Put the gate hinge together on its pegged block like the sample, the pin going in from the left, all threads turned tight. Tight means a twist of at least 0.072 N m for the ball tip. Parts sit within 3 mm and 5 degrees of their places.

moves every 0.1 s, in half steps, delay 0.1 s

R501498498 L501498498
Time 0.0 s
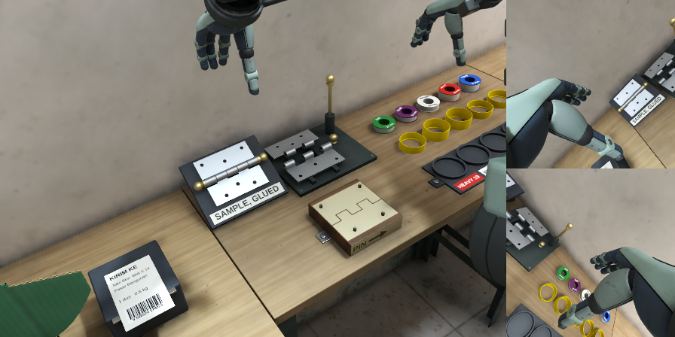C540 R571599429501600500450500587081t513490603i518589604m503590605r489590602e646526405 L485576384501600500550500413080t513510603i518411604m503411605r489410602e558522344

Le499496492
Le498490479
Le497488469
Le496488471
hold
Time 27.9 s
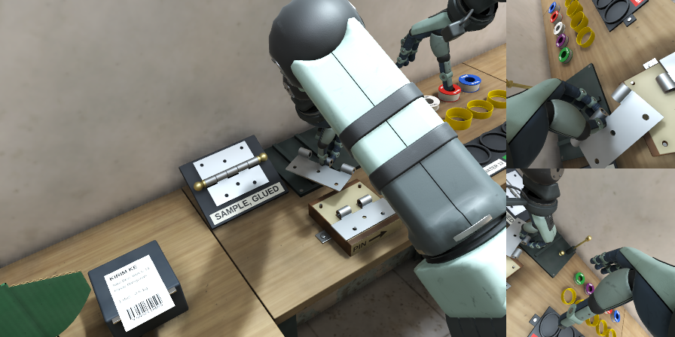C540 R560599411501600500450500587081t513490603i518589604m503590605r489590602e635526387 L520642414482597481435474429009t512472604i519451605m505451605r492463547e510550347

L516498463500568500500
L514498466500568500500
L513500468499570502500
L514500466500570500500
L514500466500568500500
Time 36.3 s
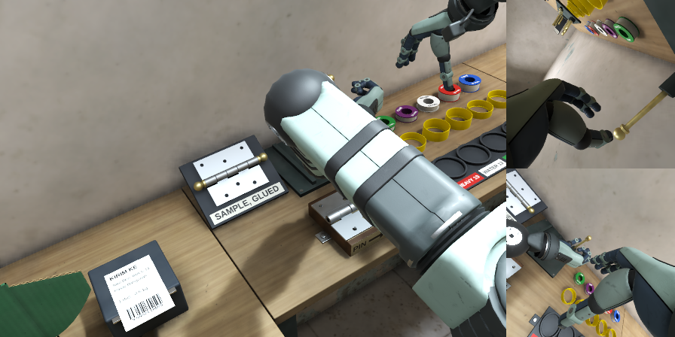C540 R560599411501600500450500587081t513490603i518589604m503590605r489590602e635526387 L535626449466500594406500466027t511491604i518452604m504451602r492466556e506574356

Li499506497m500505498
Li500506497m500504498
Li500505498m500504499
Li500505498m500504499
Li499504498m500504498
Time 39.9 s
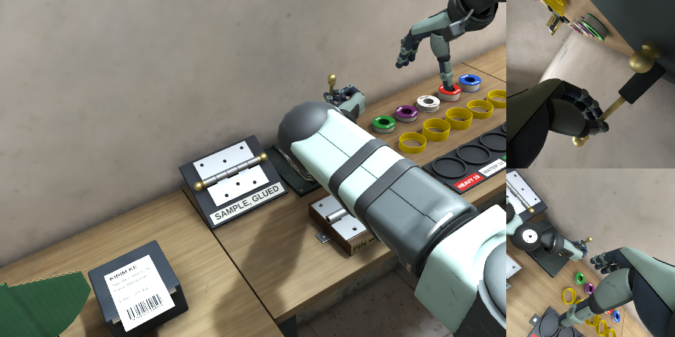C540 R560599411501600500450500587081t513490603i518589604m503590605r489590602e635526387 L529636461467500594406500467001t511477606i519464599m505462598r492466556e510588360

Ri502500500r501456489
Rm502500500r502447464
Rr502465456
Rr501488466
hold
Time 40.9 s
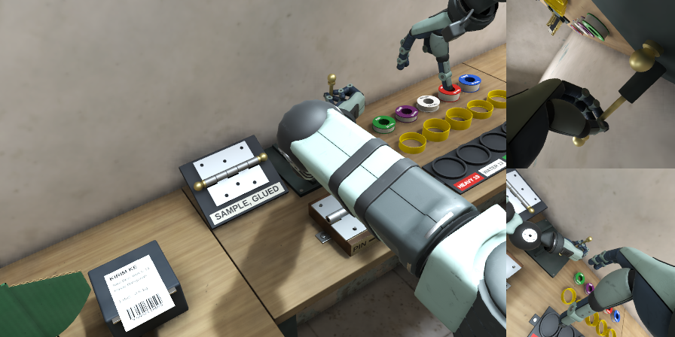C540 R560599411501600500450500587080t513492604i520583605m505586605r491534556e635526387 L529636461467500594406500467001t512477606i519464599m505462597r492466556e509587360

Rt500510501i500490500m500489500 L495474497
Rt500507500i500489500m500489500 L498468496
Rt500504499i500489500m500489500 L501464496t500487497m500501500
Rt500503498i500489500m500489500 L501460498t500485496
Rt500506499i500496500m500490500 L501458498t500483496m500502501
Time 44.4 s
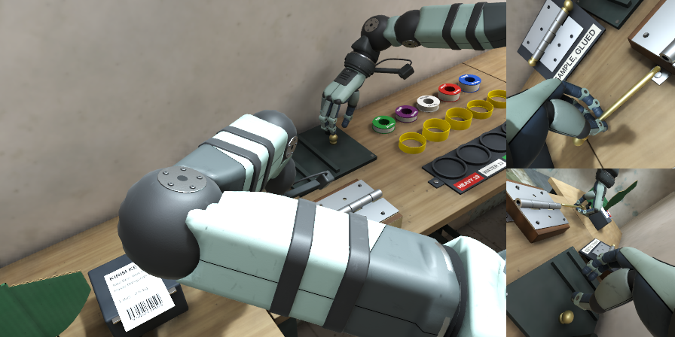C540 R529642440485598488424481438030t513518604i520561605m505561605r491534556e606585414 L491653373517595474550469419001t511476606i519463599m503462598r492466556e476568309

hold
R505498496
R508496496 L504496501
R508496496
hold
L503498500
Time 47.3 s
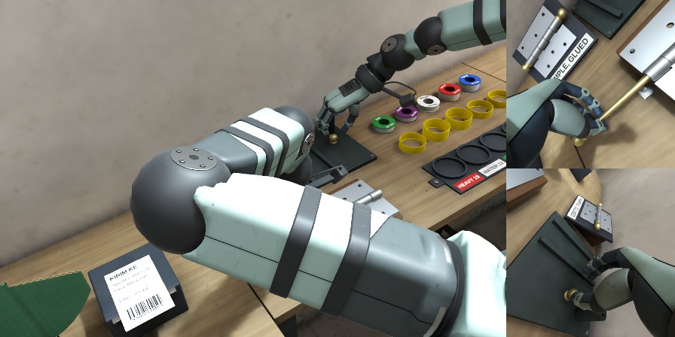C540 R528648446482597513404485478030t513518604i520561605m505561605r491534556e619575418 L498654376518595475553469421001t511476606i519463599m503462598r492466556e478567316

R500516507512534504500 L533498516
R500514503510534502500 L533496516e513502534
R500512500512534501500 L533496516
R498512499512530501500 L528498512
R501510498510526502500 L524498512
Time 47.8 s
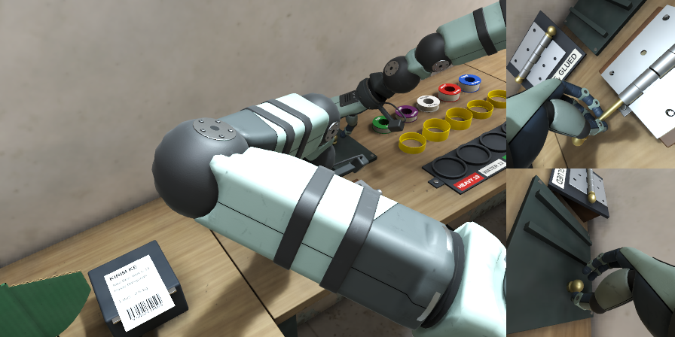C540 R528653448486595528402483509030t513518604i520561605m505561605r491534556e618575418 L506654381518595475553469421001t511476606i519463599m503462598r492466556e482566324

R501510498508524503500 L519498508
R501508498506520502500 L514498505
R500506497504512501500
R501502496504506501500
R502500497503504500500
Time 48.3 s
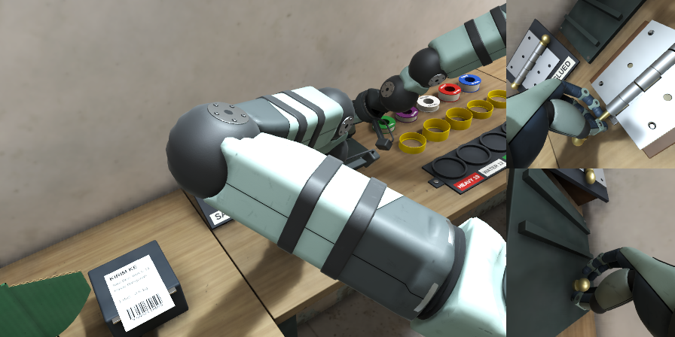C540 R528656449491592537406480527030t513518604i520561605m505561605r491534556e614576416 L510654384518595475553469421001t511476606i519463599m503462598r492466556e484566329

R503500500
hold
Rt500499501
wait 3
L501500498
Rt500498500
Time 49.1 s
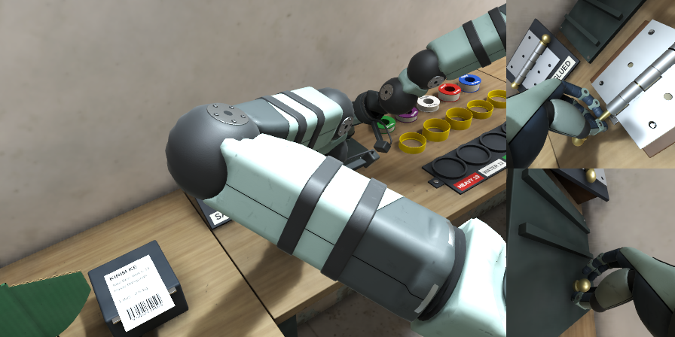C540 R528656448492592538406480528029t513519605i520561605m505561605r491534556e614576416 L510654384518595475553469421001t511476606i519463599m503462598r492466556e484566328

hold
hold
R504500498500496500500t500504500i500496500m500497500 Lt500495499i499502499m501502499
R505498496500492500500t500505500i500495500m500495500 L502496497t500501500i500501500m500501500
Rt500505500i500494500m500495500 L505496496i500499500m500499500
R504496498t500505500i500494500m500495500 L503496495i500499500
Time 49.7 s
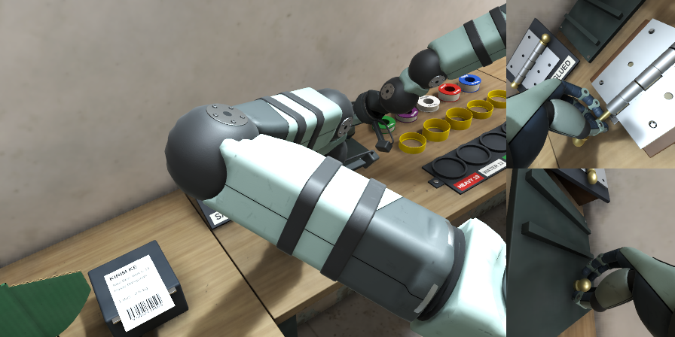C540 R528656448491592538405481526024t512521605i520558605m505558605r491534556e614575416 L510654383518595475553469421003t511478606i520463599m503462599r492466556e484566328

R502496497499498502500t500504500i500494500m500495500 L500494493503496492500t500499500i500499500m499498500
Rt500505500i500494500m500495500 L496492488505492482500t500500499i501498500m499498500
Rt500500499i500494500m500497500 L489492485510486468500t500504499i502492502m499491503
Rt500505498i499498499m500498499r500500499 L483494483515480454500t501505499i502484504m499484505
Rt501511497i499497498m500497498r500500498 L477496481517474444500t501505499i501482504m501478505
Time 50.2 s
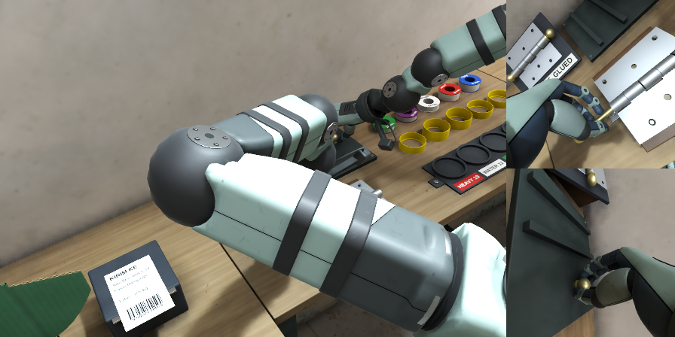C540 R528655448490592537405480524014t512525605i520551606m505552606r491534556e615575417 L510652382533593481553465423009t511479605i521458600m502456600r492466556e479568319

R501500498r500500497 L474500482519472438500t501502499i499488503m502486503
L474504482522472434500m503495501
Rt501508498i499495499m500496499r500500498 L477506481522472437500t501499500i498498501m503501500
Rm500495498r500500498 L480506483520474443500
Ri499494498r500500498 L485508487516476450500i499499500
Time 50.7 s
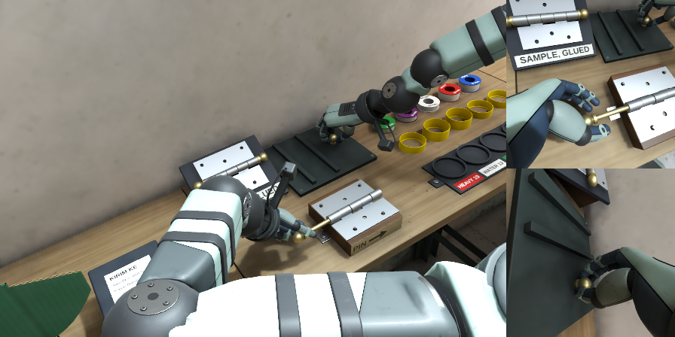C540 R528656448490592537405480524013t513527604i520552605m506553605r491534553e615575417 L504652378580559511548450428030t512483604i521441605m504438605r492466556e472584290

L490508490512482462500
Rt500509497m499495498r500500498 L496506492507490476500
L500502497504494488500
L501500498
Rr500501498
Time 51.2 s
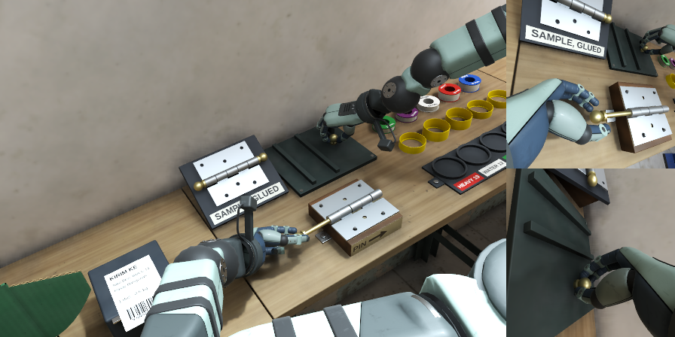C540 R528656448490592537405480524012t513527604i520551605m505552605r491534550e615575417 L501653376591531528541443429030t513482605i520440605m505439605r492466556e473590281

hold
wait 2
Rr500501499
R502498501
hold
hold
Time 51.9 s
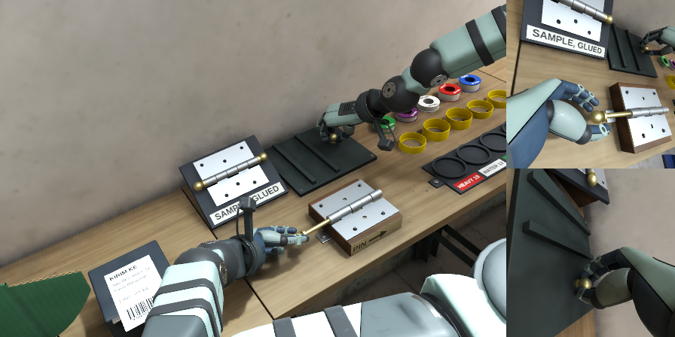C540 R528656448490592537405480524012t513527604i520550605m505552605r491536547e615575417 L501653376591530529542443429030t513482605i520440605m505439605r492466556e473590281

hold
R501496498t500510497 L504500498t500496500i500502500m500503500
R501492498 Lt500495500i500504500m500504500
R503486500 L502500497t500495500
R504480498 Lt500495500i500504500m500504500
R503474500 Lt500496500i500504500m500504500
R504470498499502502500m500495498 Lt500496500i500504500m500504500
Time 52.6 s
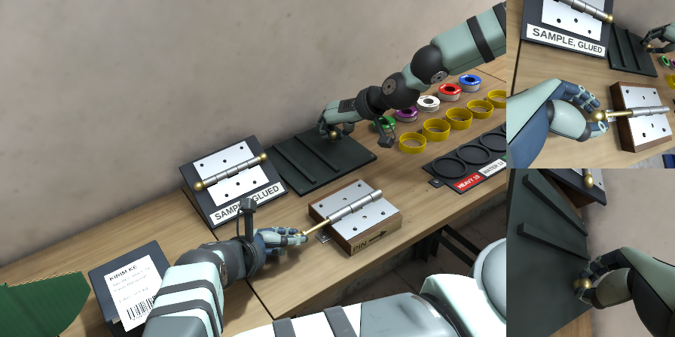C540 R528653448490592537405480524012t512527604i520550605m505552605r491536547e615574416 L501653375591531529541443429020t513476605i520444605m505443605r492466556e473590281

R515470493491504509500t501511497e529494508 Lt499500500i500504501m500504501
R528468488483506517500i499494498m500494498 Lt500501500i500504501m500504501
R543464481473510525500 Li500505500m500505500
R550460474465514532500 Li500501499m500506499
R549472461461516538500t501512496 Lt500492499i499503499m500502499
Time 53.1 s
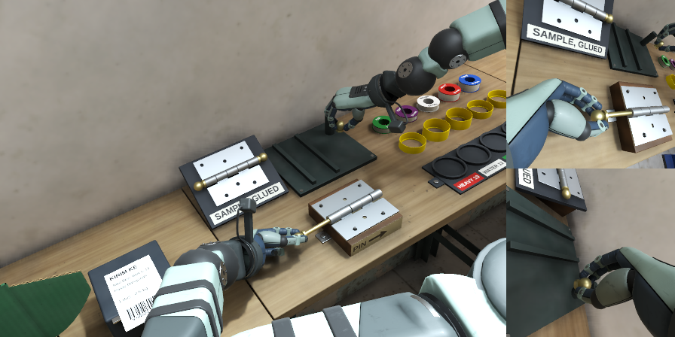C540 R533645445481595526409473532012t512527604i520550605m505552605r491536547e627571419 L501653375591531529541443429015t513477605i520449606m505449606r492466556e473590281

R547486450460516540500t501513496i498494498m500494497 L503498500t501486496i499505498m500503498r500500498
R543498445458516539500 L504500501t501484495i499507498m500504497
R542504444457516541500m500493497 L506500502t501486496m499506497r500500497
R541508441457516541500i499493498 L511498505i499508497m499507497
R542508439457516541500e566566490 L519498508r500500498
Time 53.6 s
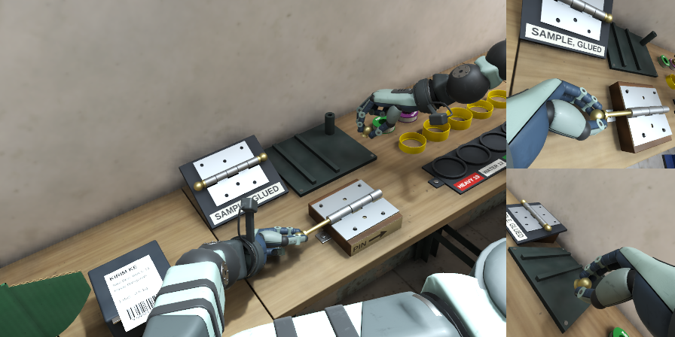C540 R544641431448585495429460559011t512527604i520550605m505552605r491536547e651579420 L502653376591531529542443429012t512474604i520450606m505449605r492466553e473590281

R542508439458516539500e559570485 L525498510t502485495i498509497r500500498
R542508439460516540500 L528496512i498508498r500500498
R536512438460516540500 L527498514r500500498
R528520439461516538500 L527498514r500500498
R503534446465514532500 L525498513
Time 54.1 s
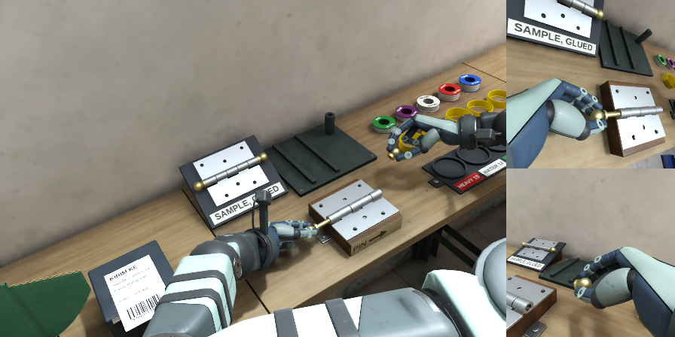C540 R554642414419553477455468583011t512527604i520550605m505552605r491536547e666598416 L508653379591531529542443429011t512474604i520450606m505450605r492466550e473590285

R483546454474510526500 L520498509i498509497r500499498
R477544467483506517500 L514498508
R483530479490504510500 L511498505
R492514487 L509498501
R499502494499502502500 L507498500r500499499
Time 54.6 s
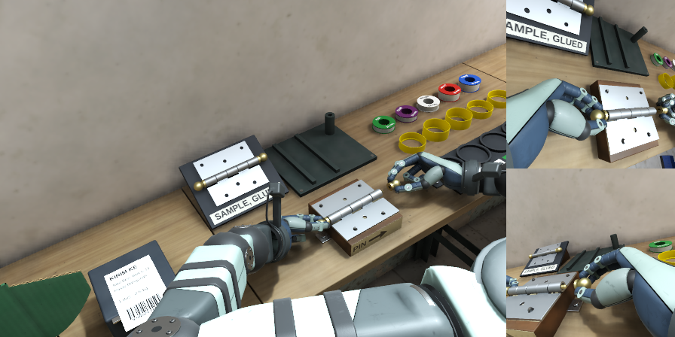C540 R551652403408530475468480593011t512527604i520550605m505552605r491536547e658617414 L512653382591531529542443429011t512474604i520450606m505450605r492465548e472590288

hold
hold
hold
R498498499
R497496498
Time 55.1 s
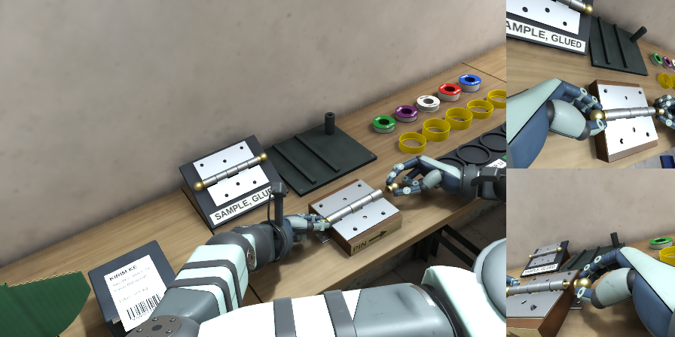C540 R550652403407529475469480593011t512527604i520550605m505552605r491536547e657618413 L513653382591531529542443429011t512474604i520450606m505450605r492464547e472590288

R495494497500498500500
R495496497
R495496497
hold
R501498498
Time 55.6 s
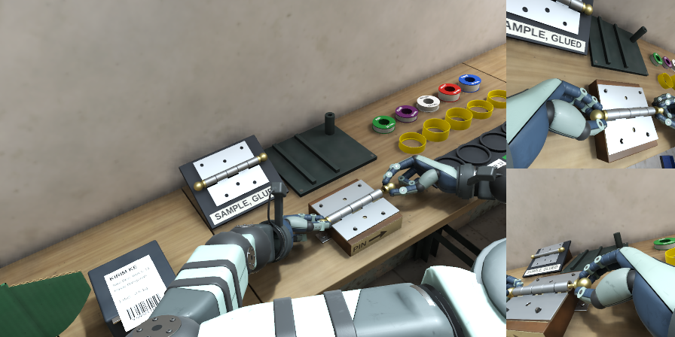C540 R548651402408529475468480593011t512527604i520550605m505552605r491536547e655618414 L513653382591531529542443429011t512474604i520450606m505450605r492464547e472590288

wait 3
R501500498
R500500497
R498498496
R498498496
R498498496 Lt503485495
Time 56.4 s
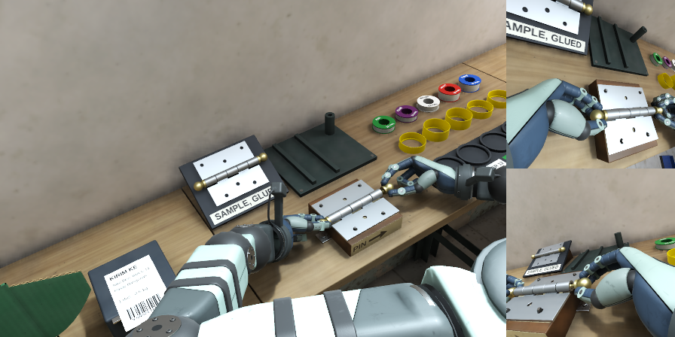C540 R548651402408529475468480593011t512527604i520550605m505552605r491536547e655618414 L513653382591531529542443429011t512474604i520450606m505450605r492464547e472590288

R498500496
R498500496
R500498497
R500498497
hold
hold
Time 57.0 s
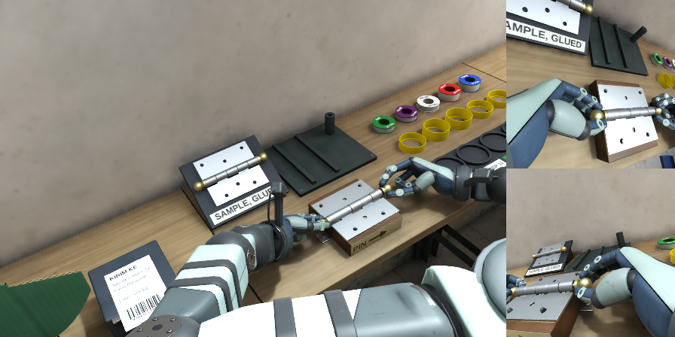C540 R547651401408529475468480593011t512527604i520550605m505552605r491536547e653619414 L513653382591531529542443429011t512474604i520450606m505450605r492464547e472590288

R500498497494500498500
R500498497484500491500
R498498499467500481500e514456515
R498496499451498473500 Li498510496m500506498e500508500
R498496499443500470500
